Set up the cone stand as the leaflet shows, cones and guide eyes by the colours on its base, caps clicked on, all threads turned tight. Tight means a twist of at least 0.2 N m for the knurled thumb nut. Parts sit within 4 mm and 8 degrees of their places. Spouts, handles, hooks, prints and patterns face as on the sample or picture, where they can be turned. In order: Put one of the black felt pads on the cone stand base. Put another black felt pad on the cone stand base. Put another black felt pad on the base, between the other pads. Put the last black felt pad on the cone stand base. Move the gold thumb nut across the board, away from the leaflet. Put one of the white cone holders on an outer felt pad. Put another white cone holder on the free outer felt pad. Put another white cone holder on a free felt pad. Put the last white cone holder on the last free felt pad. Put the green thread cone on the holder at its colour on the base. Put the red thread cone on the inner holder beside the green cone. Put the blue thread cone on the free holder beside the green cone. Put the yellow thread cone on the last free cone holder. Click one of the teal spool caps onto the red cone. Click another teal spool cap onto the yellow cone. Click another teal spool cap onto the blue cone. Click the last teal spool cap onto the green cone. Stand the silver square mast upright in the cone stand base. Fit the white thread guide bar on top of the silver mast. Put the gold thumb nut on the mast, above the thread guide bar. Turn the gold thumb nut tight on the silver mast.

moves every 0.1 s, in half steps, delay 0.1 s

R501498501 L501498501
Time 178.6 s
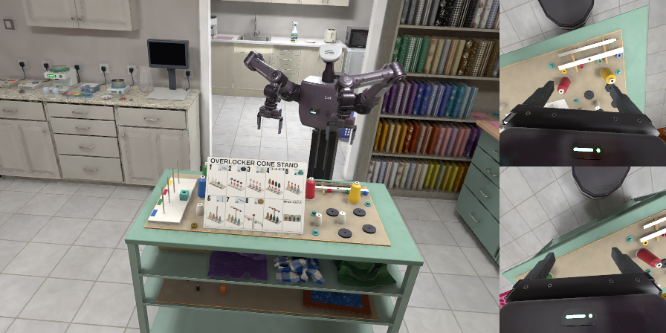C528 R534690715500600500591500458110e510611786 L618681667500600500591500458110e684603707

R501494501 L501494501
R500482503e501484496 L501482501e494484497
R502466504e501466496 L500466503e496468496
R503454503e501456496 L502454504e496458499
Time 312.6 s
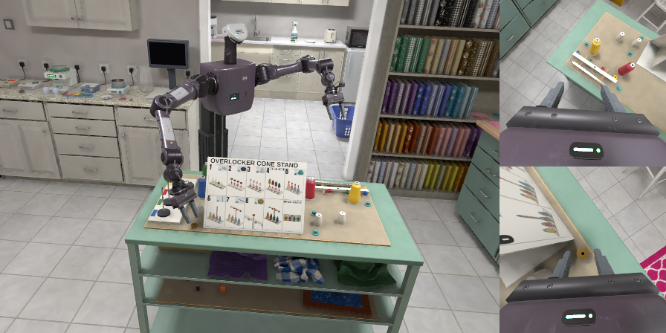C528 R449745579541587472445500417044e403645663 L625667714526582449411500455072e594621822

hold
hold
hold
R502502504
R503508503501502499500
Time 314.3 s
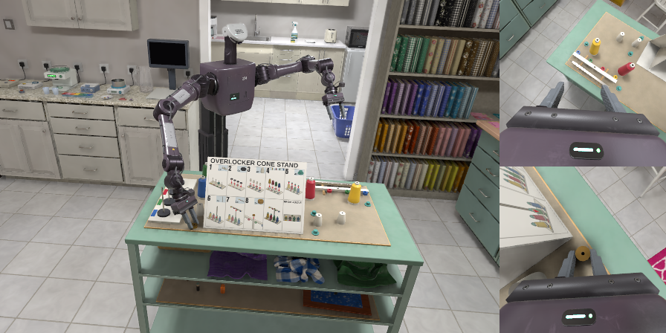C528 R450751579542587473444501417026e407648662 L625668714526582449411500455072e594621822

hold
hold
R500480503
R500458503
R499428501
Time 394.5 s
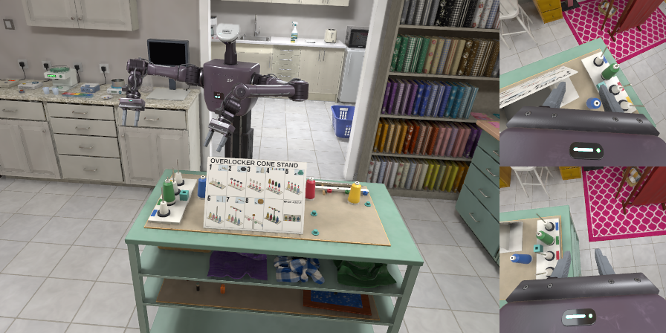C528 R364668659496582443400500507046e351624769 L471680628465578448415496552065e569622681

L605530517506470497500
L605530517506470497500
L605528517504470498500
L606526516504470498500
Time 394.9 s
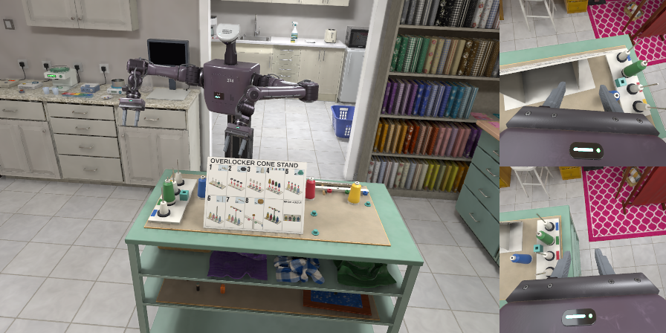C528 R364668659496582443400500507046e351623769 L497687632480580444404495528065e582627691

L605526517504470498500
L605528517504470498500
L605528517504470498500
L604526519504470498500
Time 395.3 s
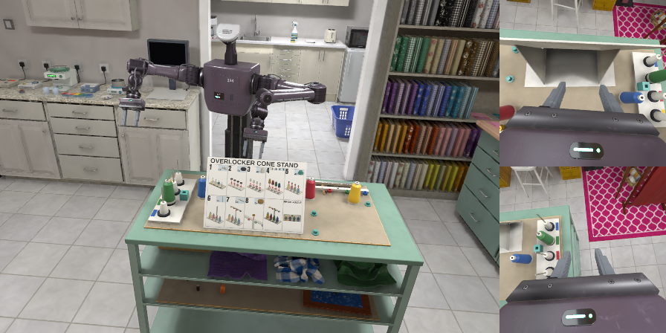C528 R365668659496582443400500507046e351623769 L520694635493582444400495505065e593632703

L604526519504470498500
L604528519504470498500
L604528519504470498500
L605526520504470498500
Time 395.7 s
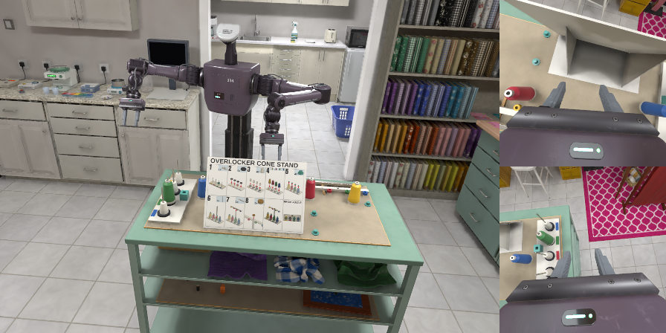C528 R365668659496582443400500507046e351623769 L540699639505584446401496485065e600635717

L605526520504470498500e521520559
L604526519504470498500
L602526517503470497500
L604528521504470498500
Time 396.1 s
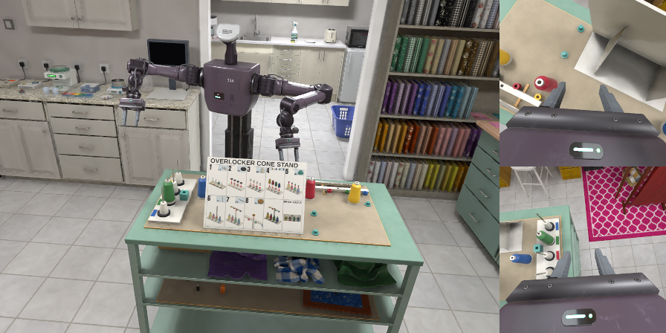C528 R365668659496582443400500507046e351624769 L563705643517586451407497463065e604639730

L601528521504472498500
L597532520503472497500
L568542515501480499500e503504520
L537548510501488499500e502508504
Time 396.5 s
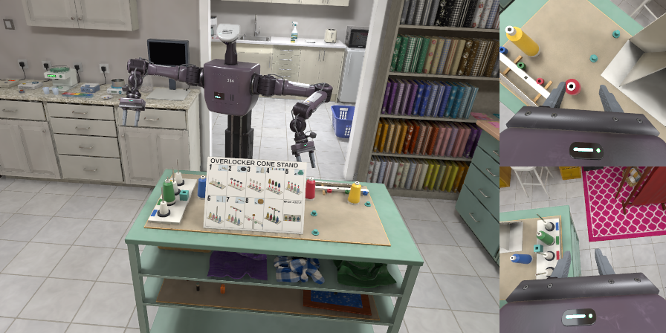C528 R365668659496582443400500507046e351624769 L585713647528586458417500444065e605640738

L516534504e498502493
L503518503
hold
hold
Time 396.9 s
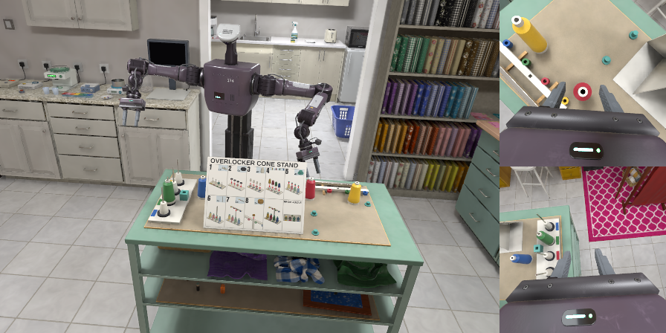C528 R365668658496582443400500507046e351624769 L588720648530587460419501441065e605640738

hold
hold
hold
hold
L497498500
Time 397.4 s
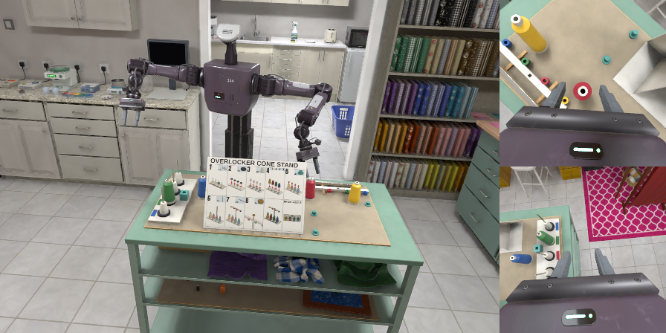C528 R365668658496582443400500507046e351624769 L588720648530587460419501441065e605640738

L494498500
hold
hold
hold
L499504504499500501500
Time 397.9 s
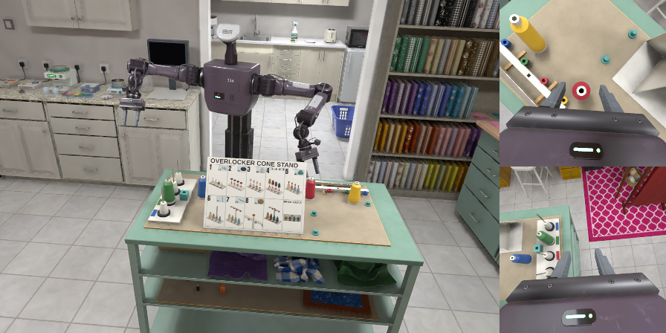C528 R365668658496582443400500507046e351624769 L587720648530587460419500441065e605640738

L497512506
L499526504
L500538503
L499542501
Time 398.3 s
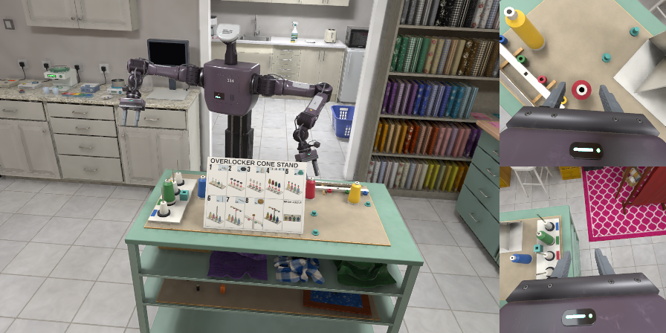C528 R365668659496582443400500507046e351624769 L587725648529587459419500441065e605640737

L500542503
L500532503
L499518504
L500506503
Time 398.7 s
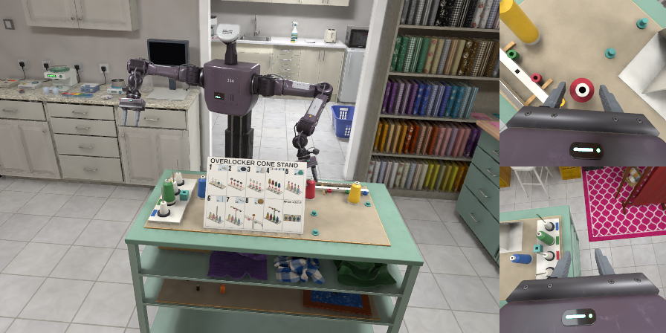C528 R365668658496582443400500507046e351624769 L587733648529587460419500441065e605639734

L499500501
hold
L500498503500500500476
L500498503
hold
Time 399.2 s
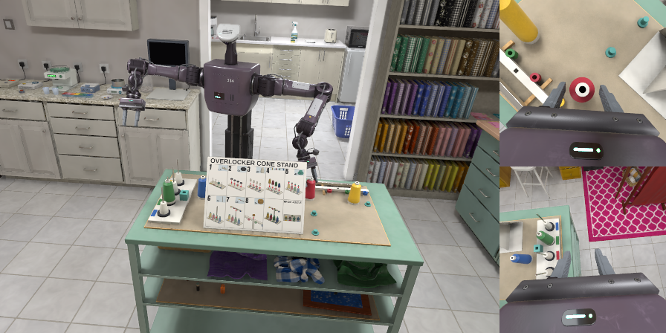C528 R365668659496582443400500507046e351624769 L587733648529587460419500441065e605639734

hold
hold
hold
hold
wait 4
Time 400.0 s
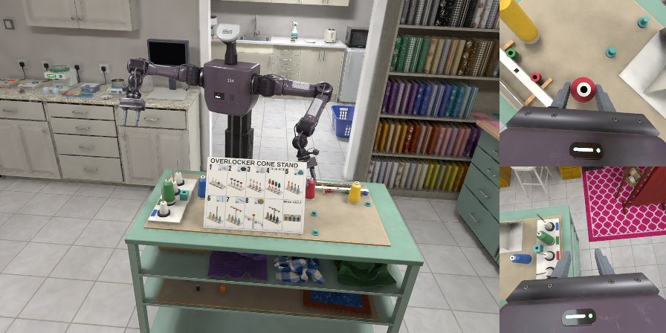C528 R365668659496582443400500507046e351624769 L587733648529587460419500441047e605639734

hold
L500484500
L497464500
L482440502500506500500e500512514
L459426502500514500500e502510510
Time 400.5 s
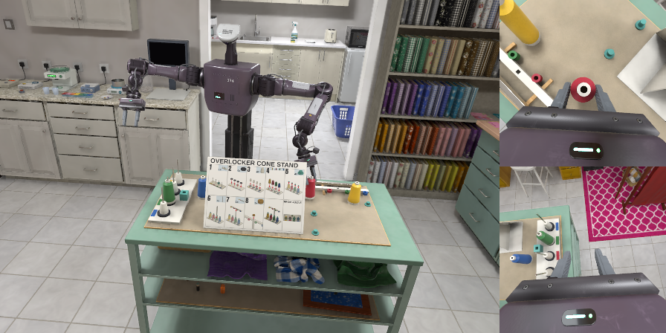C528 R365668658496582443400500507046e351624769 L585726648528587459418500443047e605640737

L429436499500522500500e500502486
L405458498500528500500
L394470496500534500500
L392474497500534500500
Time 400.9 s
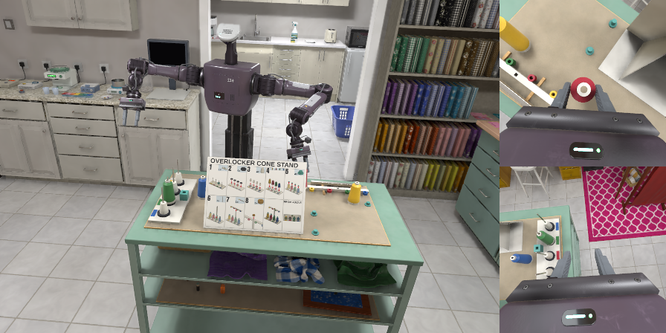C528 R365668659496582443400500507046e351623769 L569716647521587455409500458047e604639731

L394474498500534500500
L394472498500534500500
L394472498499534501500
L394472498499534501500
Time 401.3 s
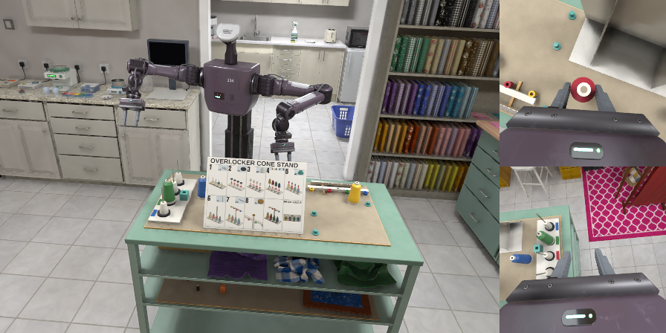C528 R365668659496582443400500507046e351623769 L546710646509587451401500483047e601636718

L392472500500534500500
L394472498500534500500
L395472500500534500500
L395472500500534500500e449474429
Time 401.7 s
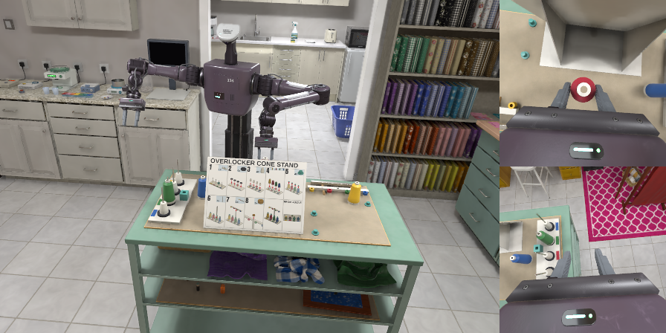C528 R365668658496582443400500507046e351623769 L522704645495587450400500509047e593633702

L395472500499534501500e446470435
L395472500499534501500e443474441
L394472501501534501500e436474442
L394472501501534501500
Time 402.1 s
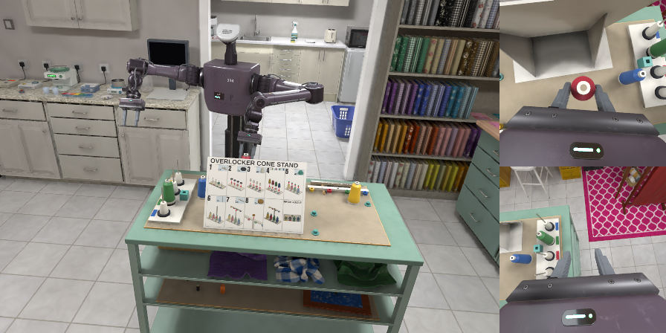C528 R364668659496582443400500507046e351624769 L495698644481587454407500538046e580626689

L394472501499534501500
L395472503499534501500
L395470503500534500500
L397472501500534500500
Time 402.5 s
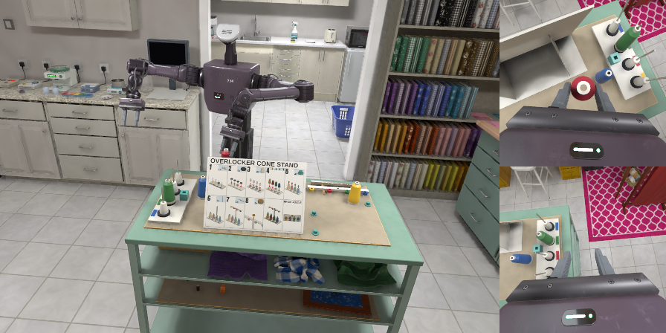C528 R364668659496582443400500507046e351624769 L474693644471587459418500558046e565622679

L397472501499534501500e430482472
L398472503499534501500e426480476
L398472503499534501500
L398472503500534500500
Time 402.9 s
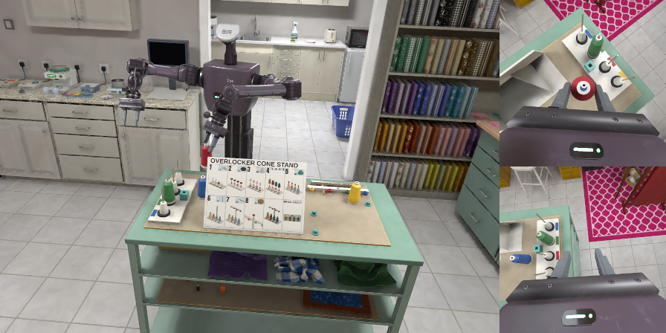C528 R364668659496582443400500507046e351624769 L448686644460587469439500579046e549618673

L398472503500532500500
L398474503499532501500
L400484504500534503500
L408498504500532503500
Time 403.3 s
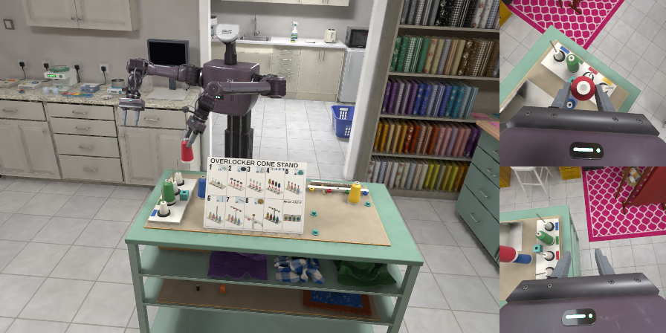C528 R364668659496582443400500507046e351624769 L424682644454587481461500592046e530617671

L438524502499522501500
L468544502499512501500
L490538502
L503518500500500500500
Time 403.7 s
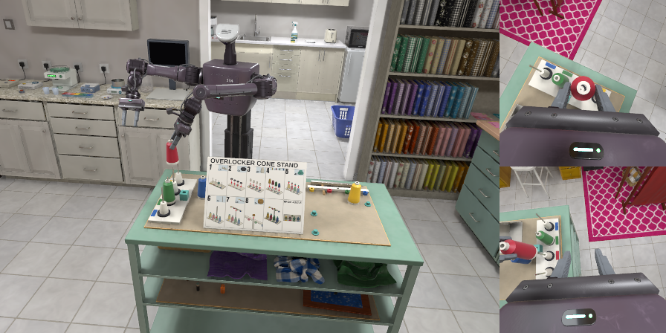C528 R364668659496582443400500507046e351623769 L414688644452586486472500596046e521621671

L506504500
hold
L503500503
hold
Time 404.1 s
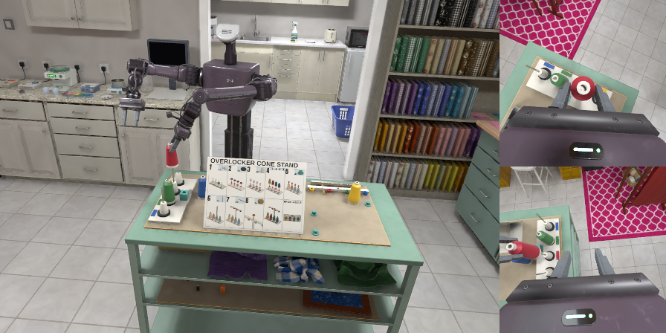C528 R364668659496582443400500507046e351624769 L414690644452586486472500596046e521621671

hold
hold
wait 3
L506498503
hold
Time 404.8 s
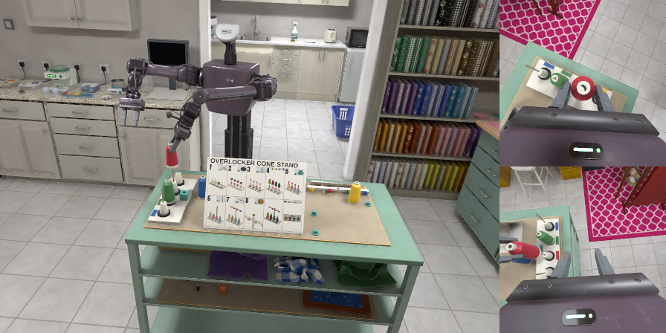C528 R364668659496582443400500507046e351624769 L414690644452586486472500596046e521621671

hold
hold
L504482501
L509466505
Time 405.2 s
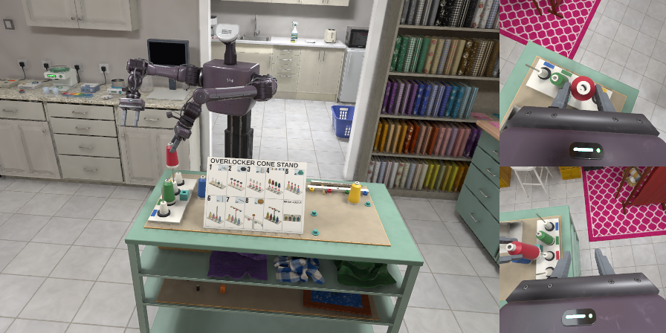C528 R364668659496582443400500507046e351624769 L415689644452586486472500596046e521620671

L527448515500504500500e523470505
L550444528500508500500
L570472539500510500500
L579510545500512500500
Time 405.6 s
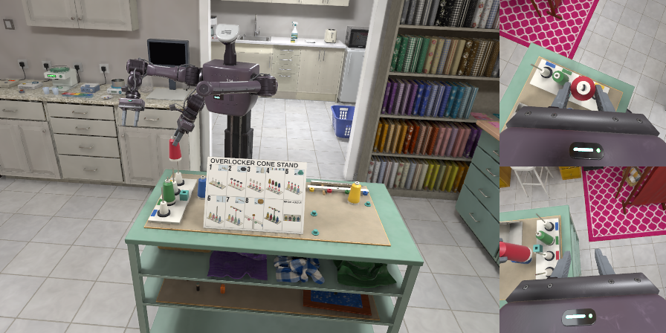C528 R364668659496582443400500507046e351624769 L422679648451586487476500597046e532615672

L570548539500512500500
L559572534501510499500
L552584533501510499500
L550584531501508501500
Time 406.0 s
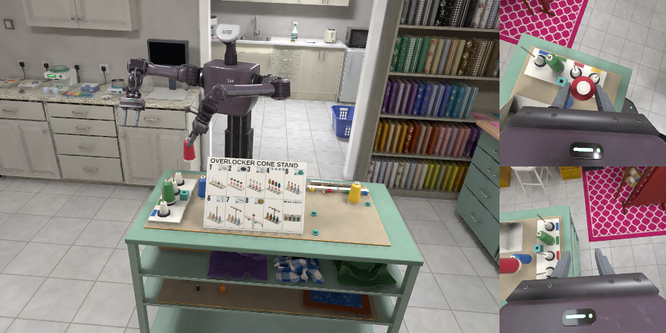C528 R364668658496582443400500507046e351624769 L438694657451587492485500599046e545622672

L553582531501508501500
L553578531500508500500e538534506
L542570523500506500500e526526505
L524556515500504500500
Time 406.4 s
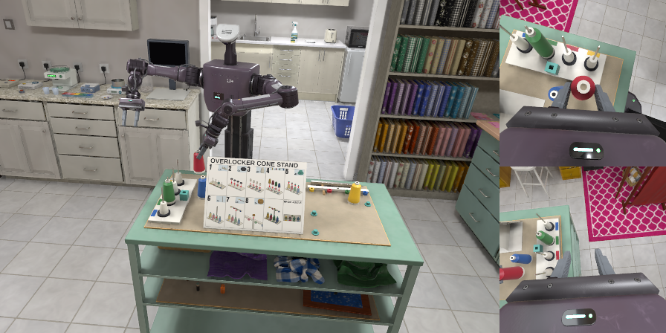C528 R364668659496582443400500507046e351624769 L448711663450586495490500600046e554630673

L510536507
L503516503
L501504501
hold
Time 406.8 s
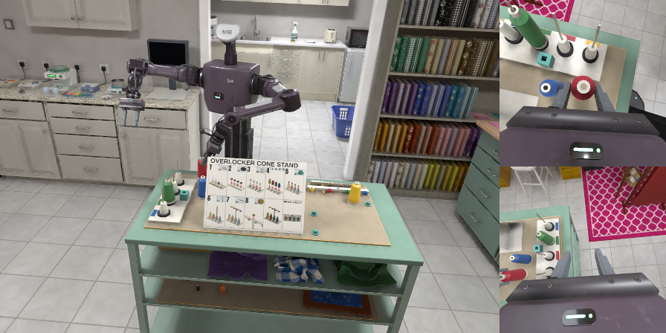C528 R364668658496582443400500507046e351624769 L449716664450587496491500600046e555633673

hold
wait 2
L501500501
hold
L503502503
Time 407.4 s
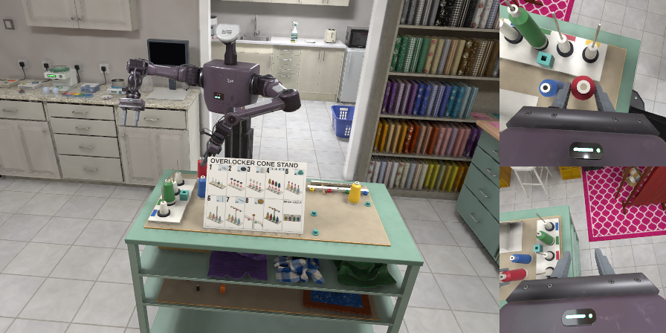C528 R364668659496582443400500507046e351624769 L449717664450587496491500600046e555633673

L503504503
L503508503
L501510501
L501510501
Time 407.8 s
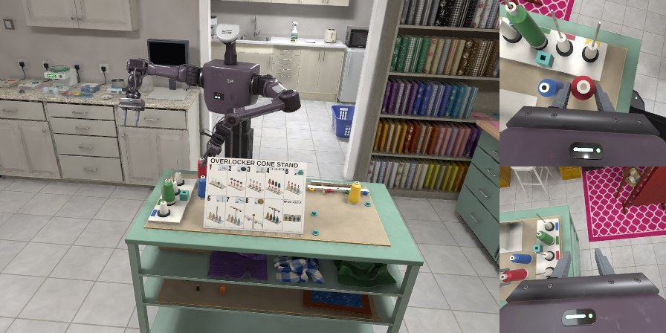C528 R364668659496582443400500507046e351624769 L449718664450587496491500600046e554634673

L501508501
L501508501
L501510501
L503510503
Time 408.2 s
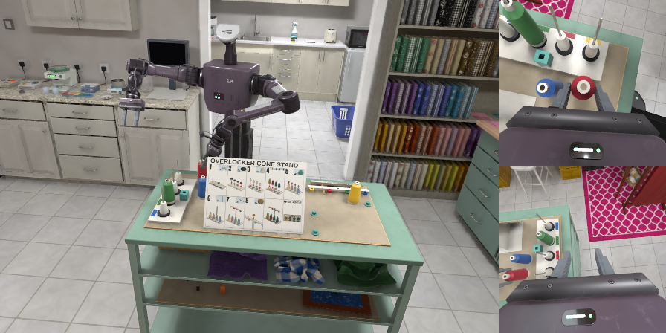C528 R364668659496582443400500507046e351624769 L449721664450587495491500600046e554635673

L503510503
L501510501
L501510501
L503510500
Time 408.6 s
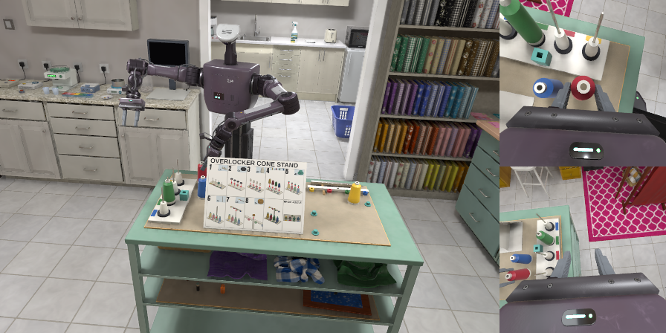C528 R364668659496582443400500507046e351624769 L448724664450587496491500600046e553636673

L504510501
L503510503
L501508501
L501508501
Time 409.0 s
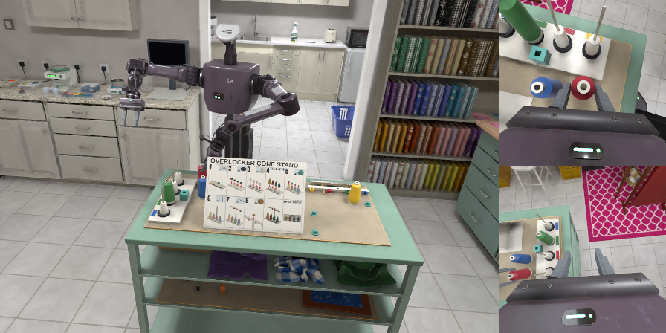C528 R364668659496582443400500507046e351624769 L449726664450587496491500600046e553638673

L501510501
L501510501
L501508501
L503508503
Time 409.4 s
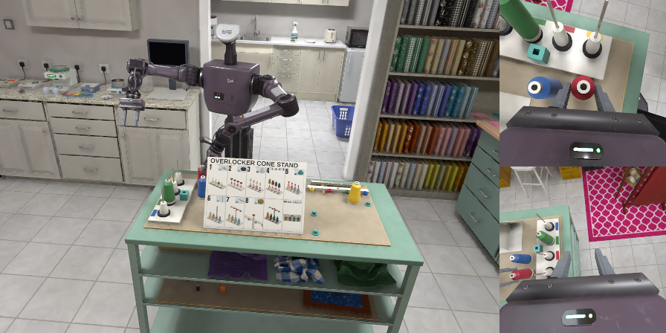C528 R364668659496582443400500507046e351624769 L449728664450587496491500600046e552639673

L504510501
L503510500
L501510501
L503510503
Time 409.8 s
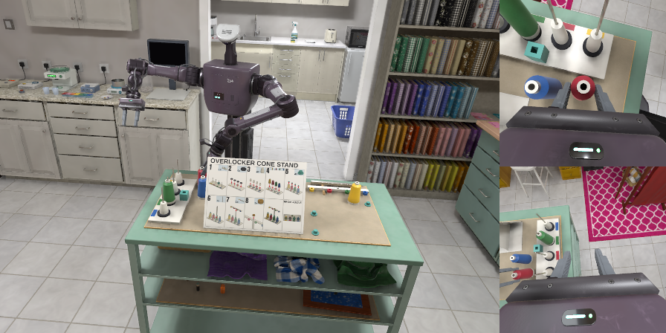C528 R364668659496582443400500507046e351624769 L449731664450587496491500600046e552640673

L503510503
L501498501
L501498501
hold
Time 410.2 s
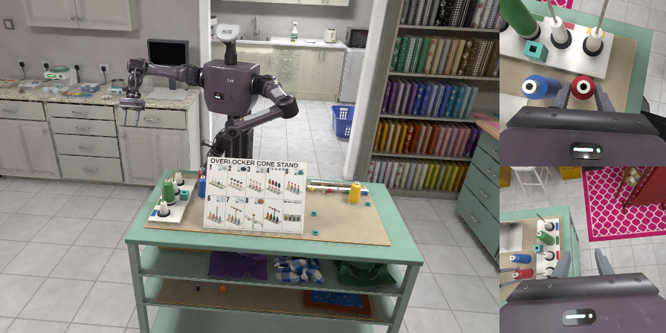C528 R364668659496582443400500507046e351624769 L449731664450586495491500600046e552640673

hold
hold
hold
L503498503500500500520
hold
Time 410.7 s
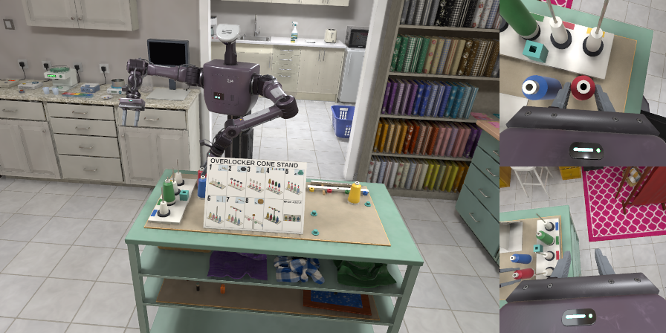C528 R364668659496582443400500507046e351624769 L449732664450587496491500600046e552640673

hold
hold
hold
hold
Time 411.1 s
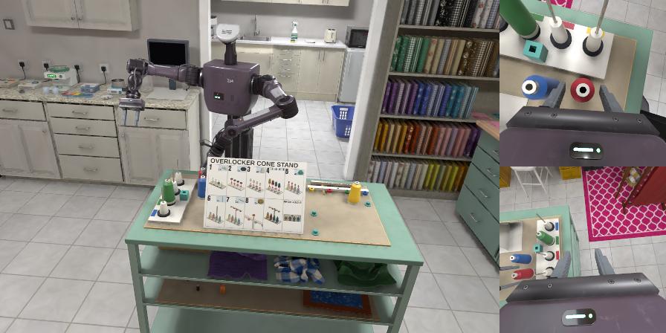C528 R364668659496582443400500507046e351624769 L449731664450587496491500600066e552640673

hold
L503496500
L503482500
L501464501
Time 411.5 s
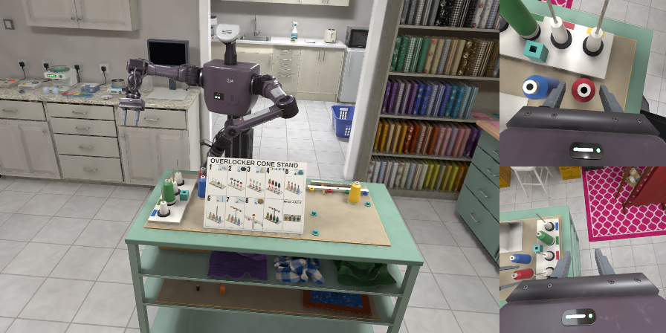C528 R364668659496582443400500507046e351624769 L449730664450587496491500600066e552640673

L503448503
L501438501
L501444501
L501456501
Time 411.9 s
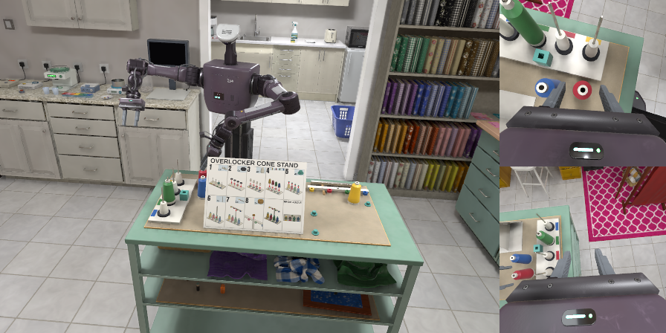C528 R364668659496582443400500507046e351624769 L449718664450587495491500600066e555634673

L503476503
hold
hold
hold
hold
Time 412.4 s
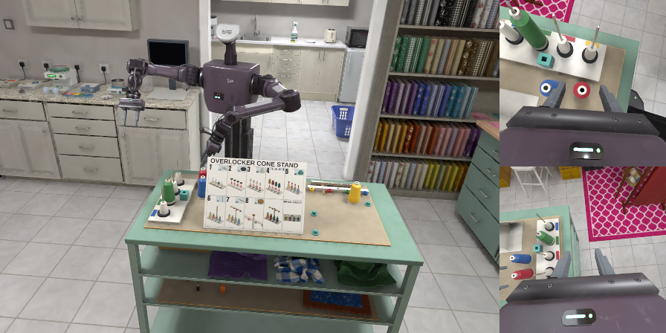C528 R364668659496582443400500507046e351624769 L449715664450587496491500600066e555633673

L501500501
hold
L501500501
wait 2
L501504501
L501510501
L503516503499498501500
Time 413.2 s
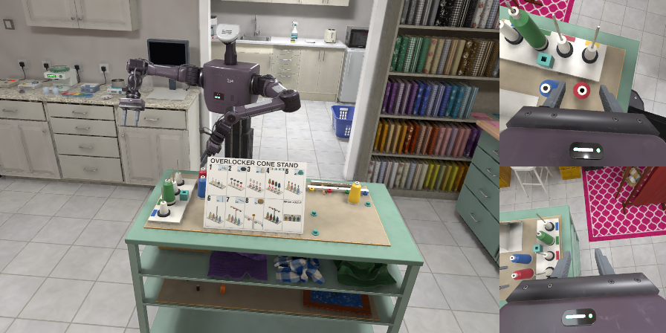C528 R364668659496582443400500507046e351624769 L448716664450587496491500600066e554634673

L503516503499496501500
L502512504
L503508503
hold
